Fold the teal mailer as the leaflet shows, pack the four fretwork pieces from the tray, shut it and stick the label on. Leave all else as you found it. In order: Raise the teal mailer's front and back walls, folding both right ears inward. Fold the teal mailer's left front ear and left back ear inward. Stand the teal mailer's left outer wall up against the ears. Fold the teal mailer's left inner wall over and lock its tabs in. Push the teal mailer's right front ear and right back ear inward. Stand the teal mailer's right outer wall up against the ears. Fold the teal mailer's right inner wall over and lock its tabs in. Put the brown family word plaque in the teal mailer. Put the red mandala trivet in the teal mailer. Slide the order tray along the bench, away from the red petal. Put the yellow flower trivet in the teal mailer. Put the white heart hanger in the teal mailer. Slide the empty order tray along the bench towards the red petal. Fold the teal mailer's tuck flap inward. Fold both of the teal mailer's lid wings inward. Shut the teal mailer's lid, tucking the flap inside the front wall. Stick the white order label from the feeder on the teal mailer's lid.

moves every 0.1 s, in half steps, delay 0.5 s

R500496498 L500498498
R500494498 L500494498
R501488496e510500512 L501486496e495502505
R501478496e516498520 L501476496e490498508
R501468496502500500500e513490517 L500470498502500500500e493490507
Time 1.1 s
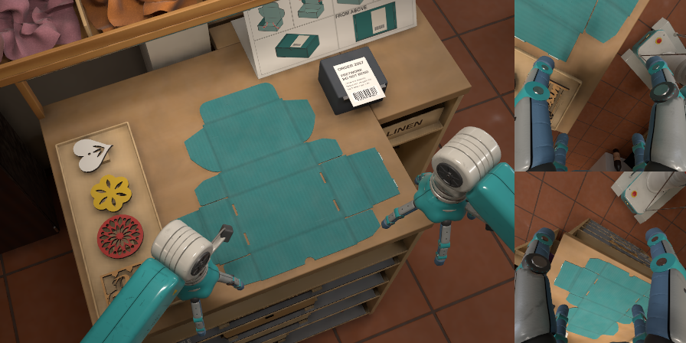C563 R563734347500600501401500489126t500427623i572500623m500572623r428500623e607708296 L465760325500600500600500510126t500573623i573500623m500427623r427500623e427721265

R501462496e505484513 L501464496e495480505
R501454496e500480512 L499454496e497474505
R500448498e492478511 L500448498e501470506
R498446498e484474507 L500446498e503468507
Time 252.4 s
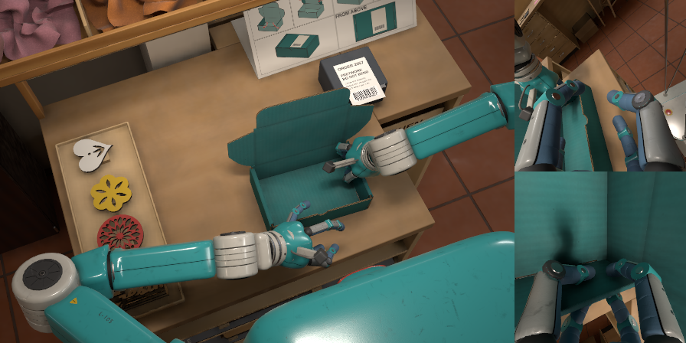C563 R540780401479589541550474582010t500483618i518500621m500507620r493500619e620714394 L523758347576556533544493410087t500520623i530500627m500420619r471500627e412721314

L500500500
hold
Lr502500500
L500498500
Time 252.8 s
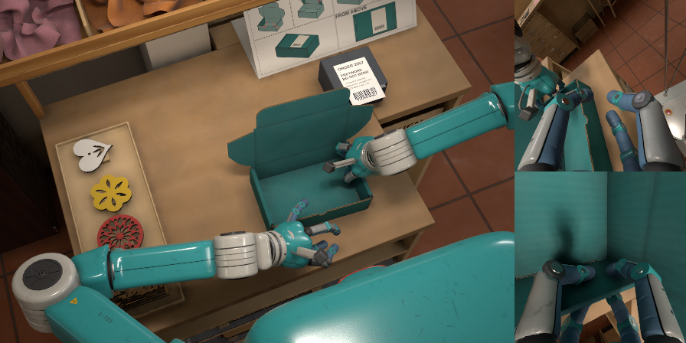C563 R540780401479589541550474582010t500483618i518500621m500507620r493500619e620714394 L523758347576556533544493410090t500520623i517500625m500417618r484500625e412721314

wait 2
R501506498501500498500 L537510504504502482500
L575520509508504465500
R499506497499500497500 L590526508508506458500
R499506497499500496500 L588524509509506461500e568630475
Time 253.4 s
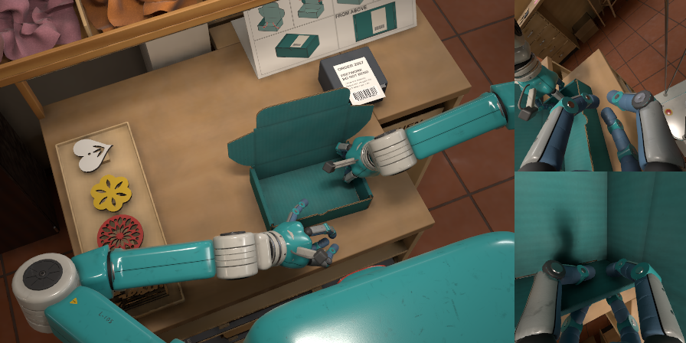C563 R540780401479589541550474582010t500483618i518500621m500507620r493500619e620714394 L523759347576556533544493410090t500520623i510500623m500417618r490500623e412722314

L573522515509502469500e568614469
R501506498499500497500 L557520520507500479500e561582477
R501506498499500497500 L552520522506500483500e554556491
L546520520506500483500
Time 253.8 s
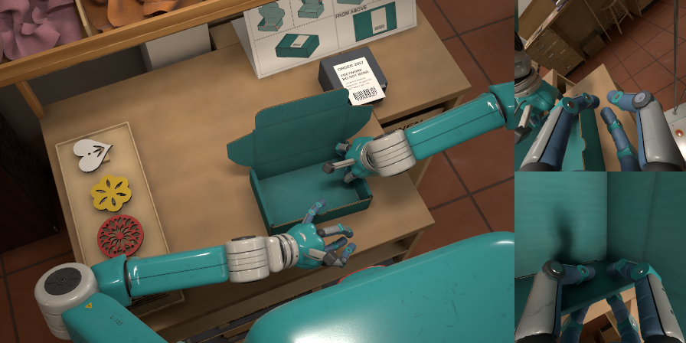C563 R540780401480589541550473582010t500483618i518500621m500507620r493500619e619714394 L537762349587538532539488409090t500520623i510500623m500417618r490500623e420740313

L528512510
hold
L500498500
hold
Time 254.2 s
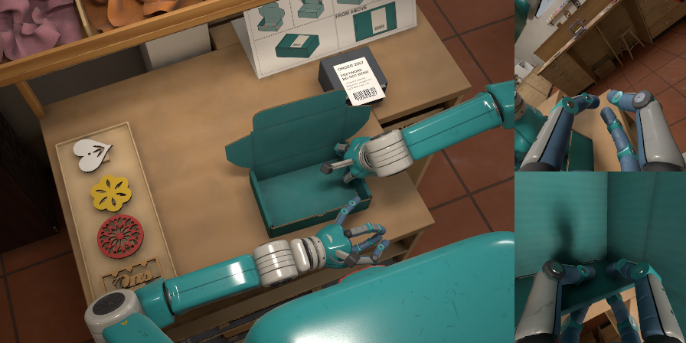C563 R540780401482589542549471582011t500483618i518500621m500507620r493500619e617713394 L551766353592519533536486408090t500520623i510500623m500417618r490500623e434759309

hold
hold
Rt500509496i473500483m500477481r522500483 L497500516
Rt500506497i476500486m500480484r519500486 L495504528
Rt500504498i479500488m500482487r517500489 L496508524
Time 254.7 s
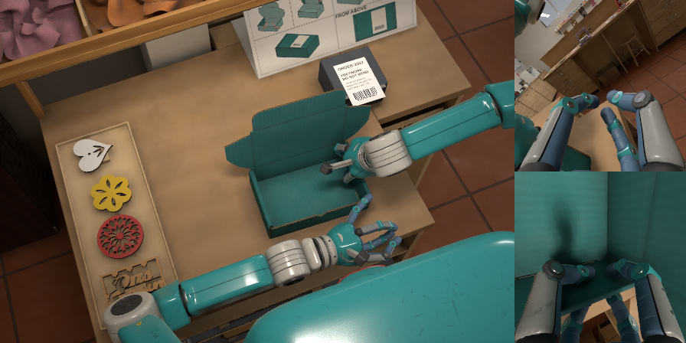C563 R540780401483589542549471582011t500483618i518500621m500507620r493500619e617713394 L554768355593514533535486407090t500520623i510500623m500417618r490500623e437761309

Rt500503498i481500489m500484488r515500490 L499508510
Rt500502499i482500490m500485489r513500491 L499506502
Ri483500491m500486490r512500492 L499506502
Rt500502500i484500492m500487491r512500493 L499506502500498500500
Rt500501500m500488492r511500494
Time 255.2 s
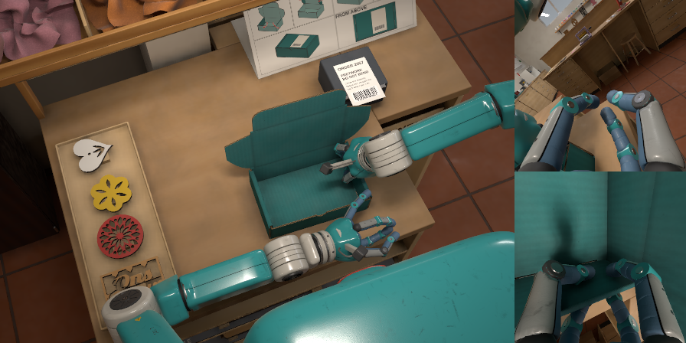C563 R540780401482589542549471582011t500482619i518500621m500507620r493500619e617713394 L554769359593514533535486408090t500520623i510500623m500417618r490500623e437758313

Ri485500492 L500502500498500499500m500498499
L500502500m500497498
Ri485500493r510500494 Lm500496498
Rm500488493 Lm500495497
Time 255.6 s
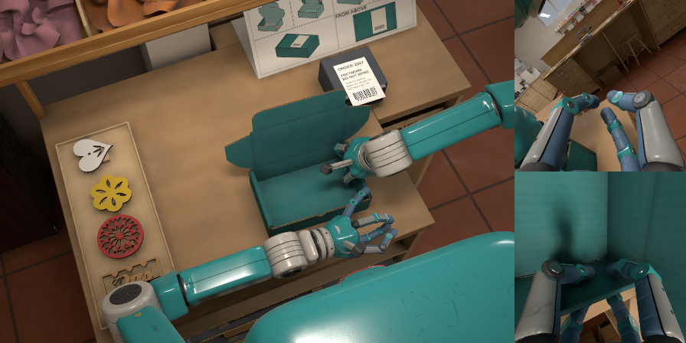C563 R540781401482589542549471582012t500481619i518500621m500507620r493500619e617713394 L553770359593514534536487407088t500520623i510500623m500418618r490500623e437759313

Rm500489493 L502496501
L504494501
Rr510499494 L504500501
Ri486499493r510499494 L502512501m500499499
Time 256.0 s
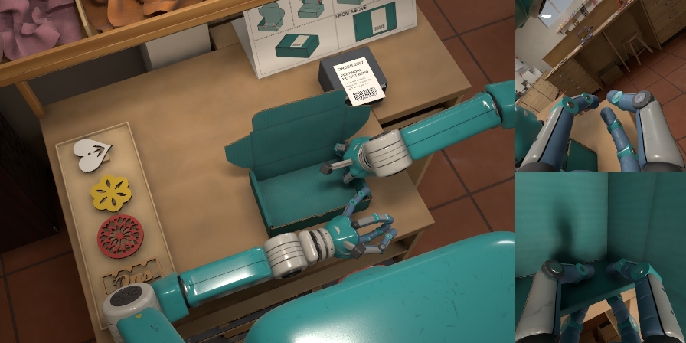C563 R540781401482589542549471582012t500481619i518500621m500507620r492500619e617713394 L553770359593513534536488407089t500520623i510500623m500418618r490500623e437759313

Ri486499493r510499494 L502522501m500502501
Ri486499493r510499494 L500532500m500503502
Ri486499493r510499494 L500540500m500502501
Ri486499493r510499494 L500544500
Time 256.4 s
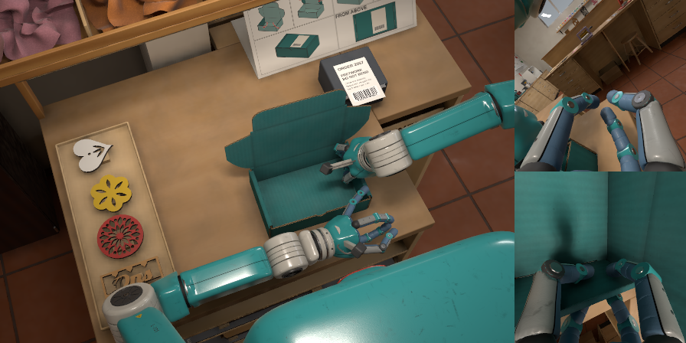C563 R540781401482589542549471582012t500481619i518500621m500507620r492500619e617713394 L554770360593514534536487408092t500520623i510500623m500414616r490500623e438759313

Ri486499493r509499494 L500542500
Ri486499493r509499495 L498538499
Ri486499493r509499495
Ri486499493r509499495 Lm500501501
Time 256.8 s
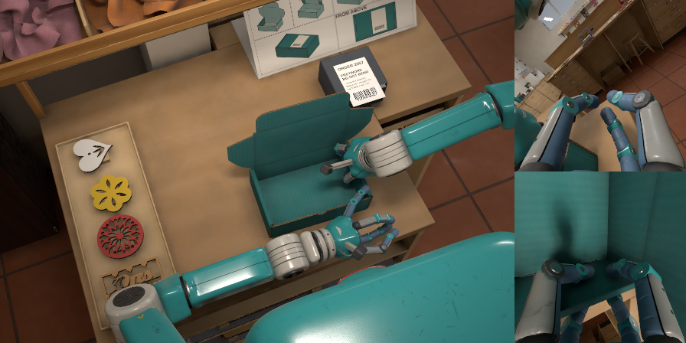C563 R540781401483589542549471582013t500481619i518500621m500507620r492500619e617713394 L554771360593511535536492407092t500520623i510500623m500415616r490500623e439760312

Ri489499495m500492495r507499496
Rt500501500i496500499m500497499r502500499
Rt500499500i501500500m500501500r499500500
R499502497t500498500i502500500m500502500r498500500
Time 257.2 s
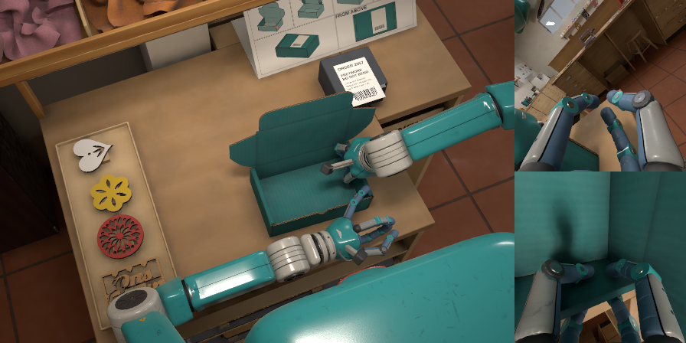C563 R540781401483589542549471582013t500481619i518500621m500507620r493500619e617713394 L554773360593510536536497407092t500520623i510500623m500415616r490500623e439761311

Rt500496500i503500500m500503500r497500500
Ri503500500m500503500r497500500
hold
Rt500501500i501500500r498500500
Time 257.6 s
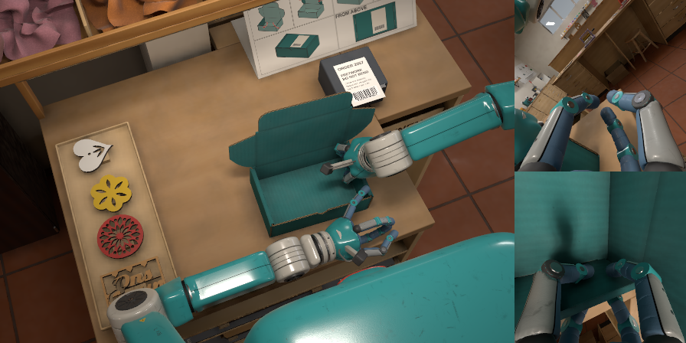C563 R540781401483589542549471582014t500481619i519500621m500508620r492500619e617713394 L554773360593510536536497407092t500520623i510500623m500415616r490500623e439761311

Rt500504500
hold
hold
hold
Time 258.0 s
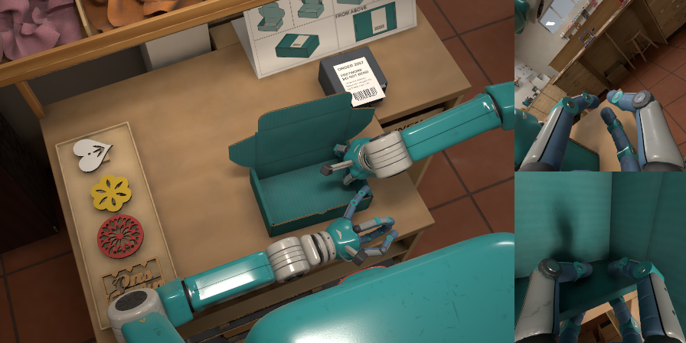C563 R540781400483589541549471582021t500477619i522500622m500512621r489500620e617714394 L554773360593511536536497407092t500520623i510500623m500415617r490500623e439761311

Rr501500500
Rm500500499
hold
hold
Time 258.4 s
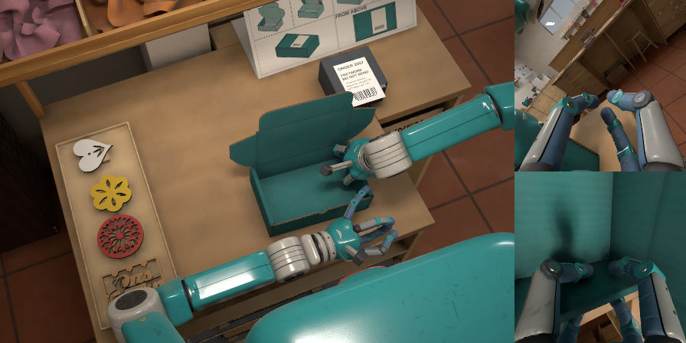C563 R540781400483589541549471582018t500481619i523500622m500512621r487500620e617714394 L555773360593510536536497407092t500520623i510500623m500415617r490500623e439761312

hold
hold
Rm500499500
hold
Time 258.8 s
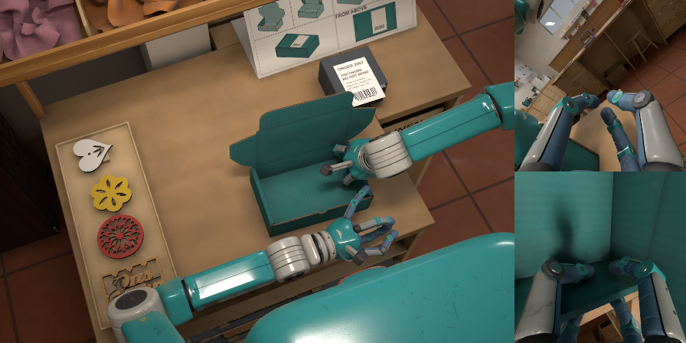C563 R540781400483589541549471582018t500481619i523500622m500513620r487500620e617714394 L555773360593510536536497407092t500520623i510500623m500415617r490500623e439761312

R501500504
R500502506
L498534499
hold
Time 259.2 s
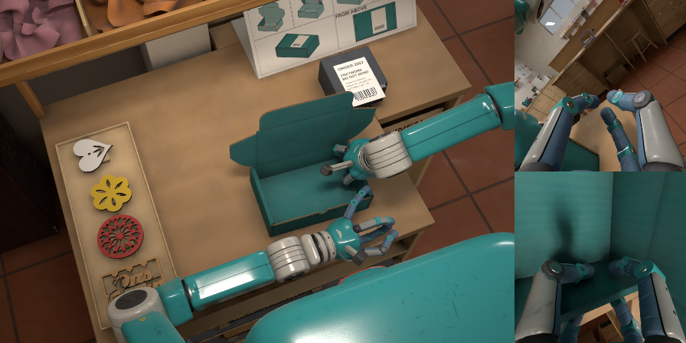C563 R540781400483589541549471582018t500481619i523500622m500513620r487500620e617714394 L555773360593510536536497407092t500520623i510500623m500415617r490500623e439761312

Rm500499501
L498532499
L496516499
L494498498
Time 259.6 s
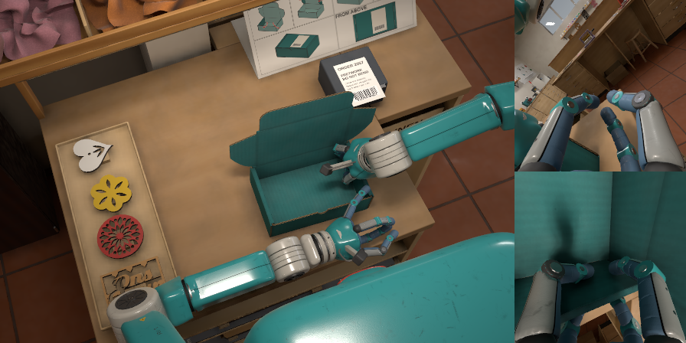C563 R540781401483589541549471582018t500481619i523500622m500512620r488500620e617714394 L555773360593510536536497407092t500520623i510500623m500415617r490500623e439761312

L496486499
Rm500501500 L499478497
L501482498
R501496498t500501499m500501499 L501490498
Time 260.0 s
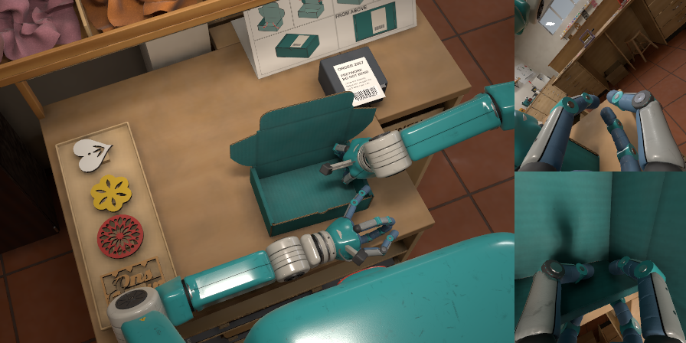C563 R540782401483589541549471582017t500481619i523500622m500512621r488500620e617714394 L555773360593511536536497407092t500520623i510500623m500415617r490500623e439761312

hold
hold
R501498496r499500500
R504498495t500493502i505500501m500514502r487500502 L503500497
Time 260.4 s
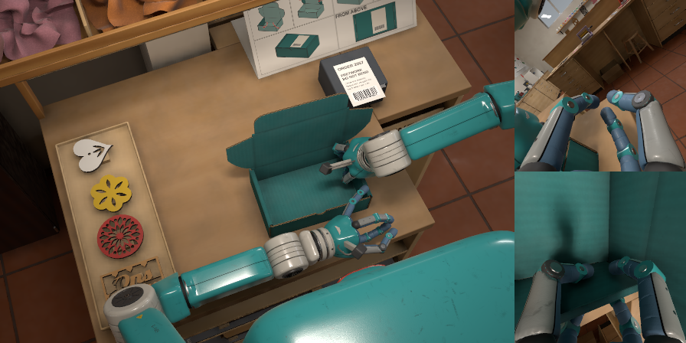C563 R540782401483589541549472582018t500481619i523500622m500512621r488500620e617714394 L554769360593514534536488407091t500520623i510500623m500416617r490500623e438759313

R505498493t500490504i506500501m500515503r484500503 L505500498
R505498493t500491504m500514502 L504502499
Ri504500501r492500502 L501508498
Rr496500501 L501514498
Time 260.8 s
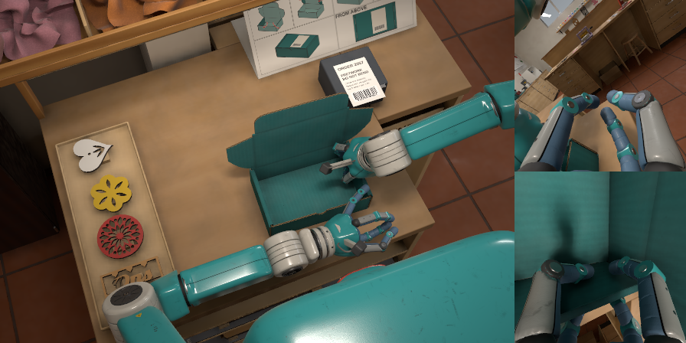C563 R540782401483589541549472582018t500481619i523500622m500512620r488500620e617714394 L554769360593514534536487408091t500520623i510500623m500416617r490500623e437759313

L501524498
Rt500499500 L501536498
Rm500501500r499500500 L500550500
L498560499
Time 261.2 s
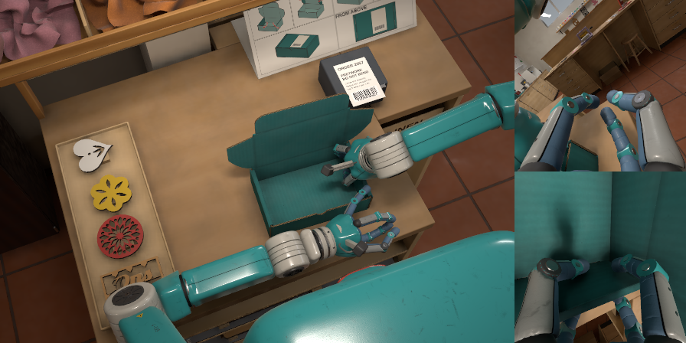C563 R541782400483589541549472582041t500472623i528500622m500527623r474500622e618714394 L554770360593514534536486408091t500520623i510500623m500416617r490500623e438759313

L496558499
hold
hold
hold
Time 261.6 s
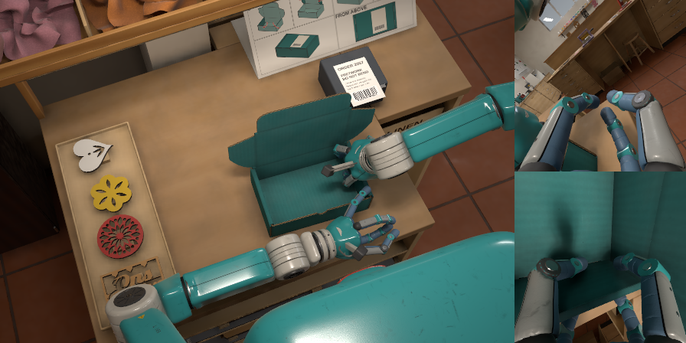C563 R541781399483589541549471582045t500471623i529500623m500529623r471500623e618714394 L555772360593511535535492407091t500520623i510500623m500416617r490500623e439760312

hold
L496524501
L496502501
L496486501
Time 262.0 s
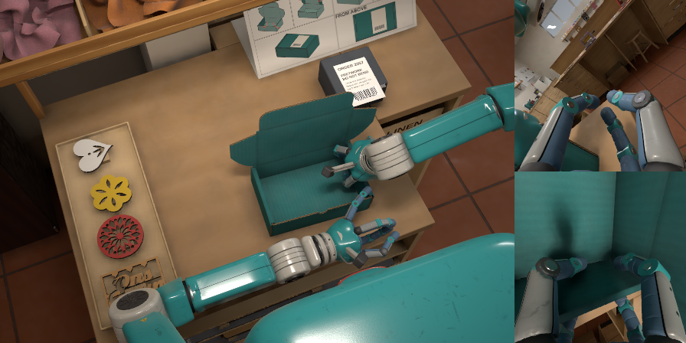C563 R541781399483589541549471582046t500470623i529500623m500530623r470500623e618714394 L555773359593509536536500407092t500520623i510500623m500415617r490500623e440761311

L496476499
L497480497
L499490497
hold
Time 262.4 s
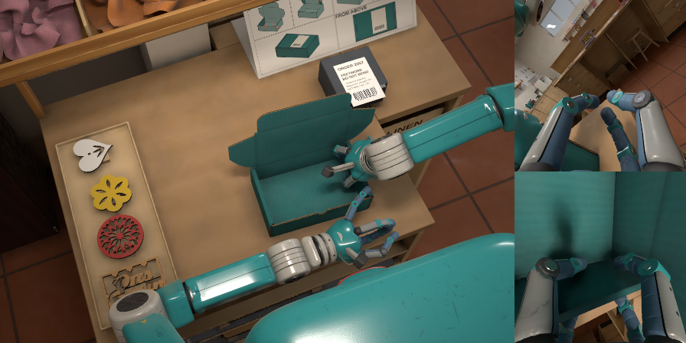C563 R541782399483589541549471582046t500470623i529500623m500530623r470500623e618714394 L555773359593511536536498407091t500520623i510500623m500416617r490500623e439761311

hold
L499504497
L499512497
L499522497
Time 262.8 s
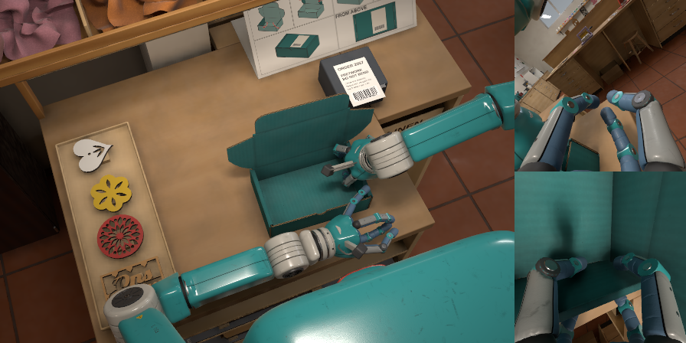C563 R540782400483589541549472582046t500470623i529500623m500530623r470500623e618714394 L554770359593514534536488407090t500520623i510500623m500416617r490500623e438759312

L501532498
L501546498
L498554499
L498552499
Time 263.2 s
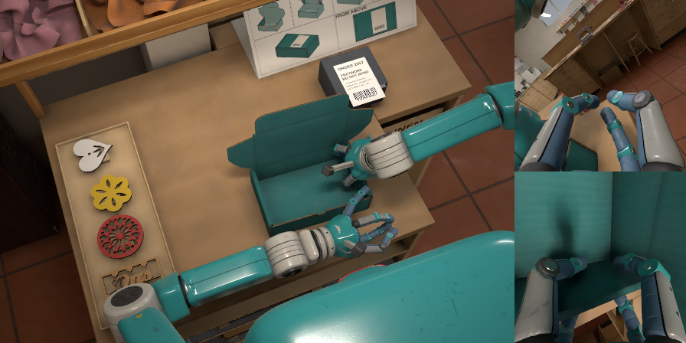C563 R541782400483589541549472582046t500470623i529500623m500530623r470500623e618714394 L554771359593514534536487408090t500520623i510500623m500416617r490500623e437759312

L498548499
Lm500501501
hold
L497538501
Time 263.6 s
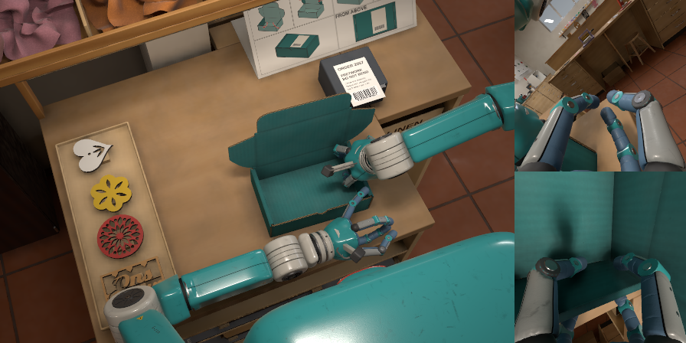C563 R540781399483589541549471582046t500470623i529500623m500530623r470500623e618714394 L554773359593510535536494407091t500520623i510500623m500416617r490500623e438760312

L497518501
L498496499
L499472489
L501460484
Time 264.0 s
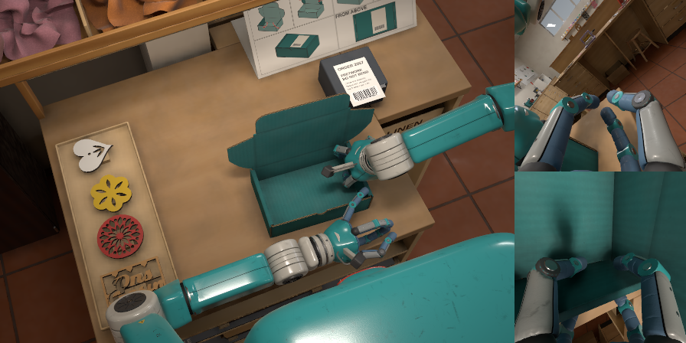C563 R541781399483589541549471582046t500470623i529500623m500530623r470500623e618714394 L554774359593510536536499407091t500520623i510500623m500415617r490500623e439761311

L503468486
L502486494
hold
L501496498
